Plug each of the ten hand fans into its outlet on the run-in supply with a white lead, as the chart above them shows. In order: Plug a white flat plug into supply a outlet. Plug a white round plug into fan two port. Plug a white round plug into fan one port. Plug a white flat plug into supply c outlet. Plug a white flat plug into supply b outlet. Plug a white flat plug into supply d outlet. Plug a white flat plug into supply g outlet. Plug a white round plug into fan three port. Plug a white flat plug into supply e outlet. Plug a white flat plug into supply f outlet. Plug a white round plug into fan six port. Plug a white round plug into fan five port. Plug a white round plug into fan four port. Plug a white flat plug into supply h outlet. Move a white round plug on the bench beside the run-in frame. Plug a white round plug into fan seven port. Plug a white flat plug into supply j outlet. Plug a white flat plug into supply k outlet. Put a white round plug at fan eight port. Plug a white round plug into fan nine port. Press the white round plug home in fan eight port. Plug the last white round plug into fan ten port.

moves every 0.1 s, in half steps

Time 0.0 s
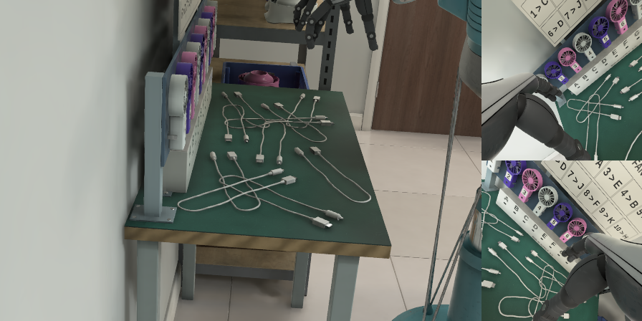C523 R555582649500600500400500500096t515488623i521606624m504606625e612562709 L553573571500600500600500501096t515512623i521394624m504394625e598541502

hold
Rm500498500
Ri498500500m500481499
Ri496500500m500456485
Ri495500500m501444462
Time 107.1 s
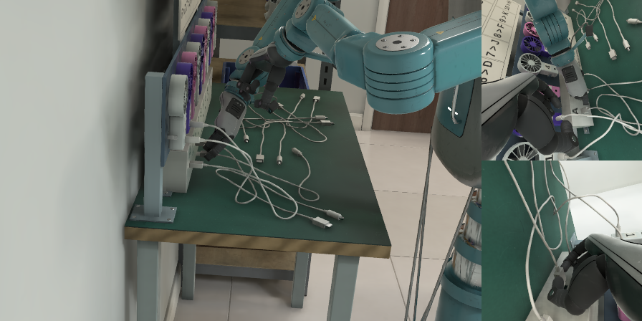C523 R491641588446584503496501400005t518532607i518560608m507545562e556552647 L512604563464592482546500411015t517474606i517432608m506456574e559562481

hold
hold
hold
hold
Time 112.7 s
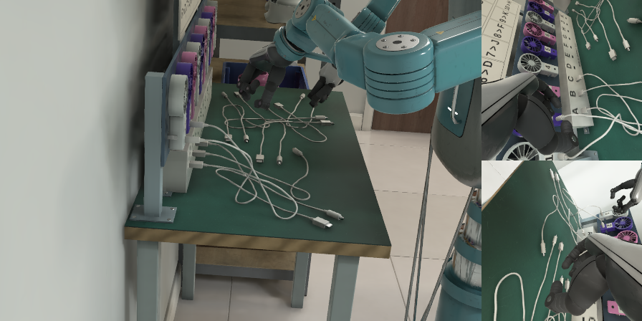C523 R556628647462591519454500411015t518526606i517568608m507543574e619548708 L512604563464592482546500411015t517474606i517432608m506456574e559562481

R568492564499516496500
R552494550499512496500
R535496534498508498500e556484498
R517498516
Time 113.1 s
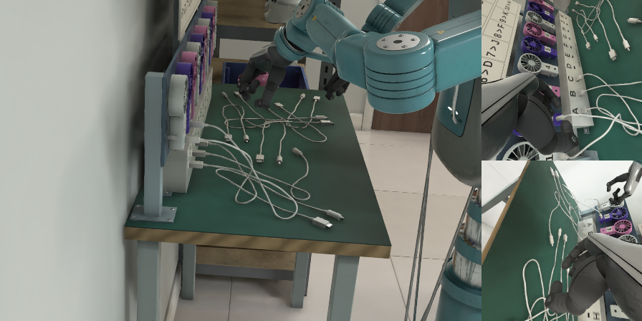C523 R566626656465591521447499415015t518526606i517568608m507543574e639545708 L512604563464592482546500411015t517474606i517432608m506456574e559561481

R505500505500502498500
hold
hold
hold
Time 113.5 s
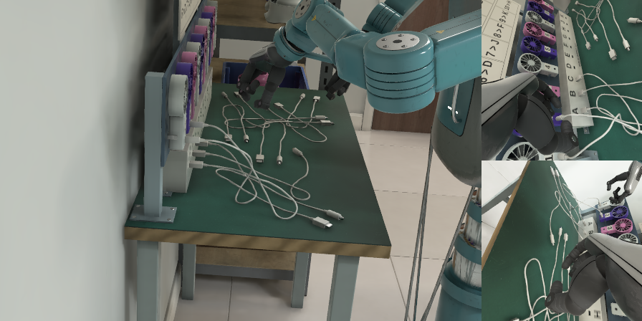C523 R566627657466592522446500416015t518526606i517568608m507543574e640544708 L512604563464592482546500411015t517474606i517432608m506456574e560561481

B500494499
B500483499
B501471498
B501460496
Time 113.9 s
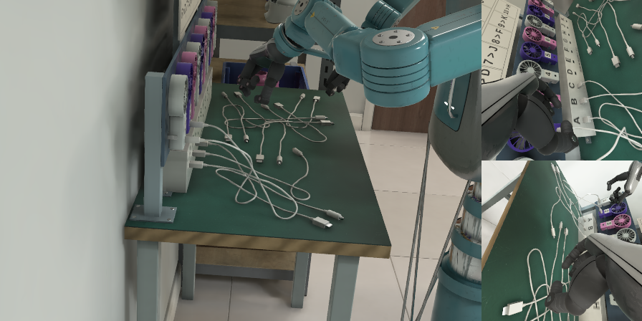C523 R567626666466592522446500416015t518526606i517568608m507543574e640544715 L512604573464592482545500411015t517474606i517432608m506456574e559561488

B501452495
B501445495
B501440495
B501437495
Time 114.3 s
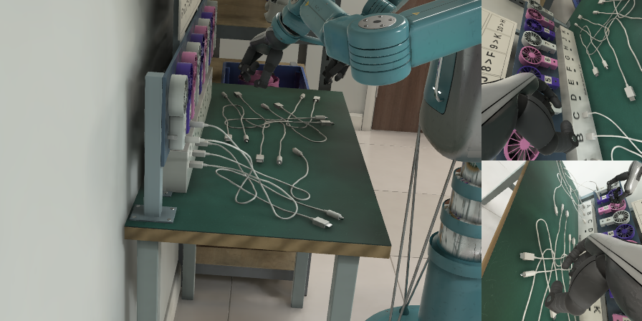C523 R569626692467592522444500417015t518526606i517568608m507543574e643544739 L513604600464592482544500410015t517474606i517432608m506456574e559561513

B501437495
B500439495
B500443495
B501449495
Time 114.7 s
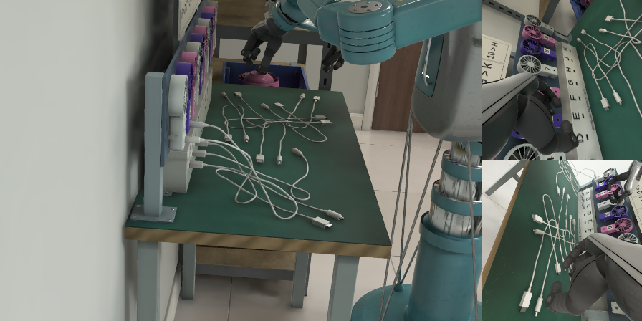C523 R572627720467592523443500418015t518526606i517568608m507543574e647544766 L514604629464592483543500410015t517474606i517432608m506456574e559561542

B501457496
B501467497
B500478498
B500490499
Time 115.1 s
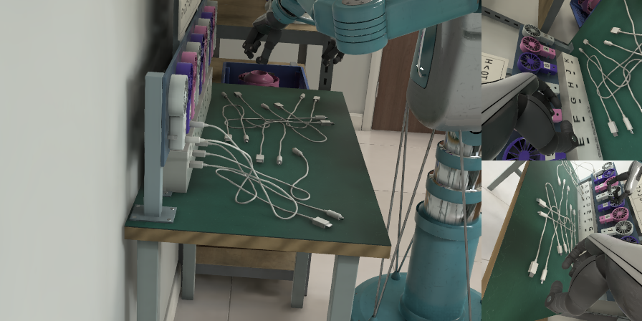C523 R573627734467592523442500418015t518526606i517568608m507543574e649544782 L515604644464592483542500409015t517474606i517432608m506456574e558561558

hold
hold
hold
hold
